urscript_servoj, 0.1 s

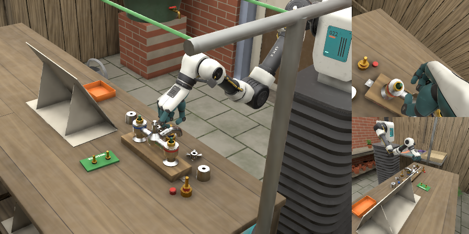R joints 33 6 97 2 -94 5, 570 -272 160, -1 1 -100, 99 -10 -1, 13, tips 17 28 106, 17 68 108, 6 43 74, -10 40 66, -22 39 59. Torso joints 400. Base. Camera 1471 618 949, -62 -60 -51, -71 71 2
servoj([0.5823, 0.1026, 1.6979, 0.0429, -1.6375, 0.0954])
rq_move(221)
set_thumb([0.017, 0.028, 0.106])
set_index([0.017, 0.068, 0.108])
set_middle([0.006, 0.043, 0.074])
set_ring([-0.010, 0.040, 0.066])
set_little([-0.022, 0.039, 0.059])
set_torso([0.400])
set_base([0.000, 0.000, 0.0000])

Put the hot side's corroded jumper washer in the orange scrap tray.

servoj([0.6090, 0.0701, 1.6158, 0.0050, -1.5745, 0.0884])
rq_move(214)
set_thumb([0.017, 0.025, 0.106])
set_index([0.018, 0.064, 0.107])
set_ring([-0.010, 0.041, 0.066])
set_little([-0.021, 0.039, 0.059])
set_base([0.000, 0.000, 0.0004])
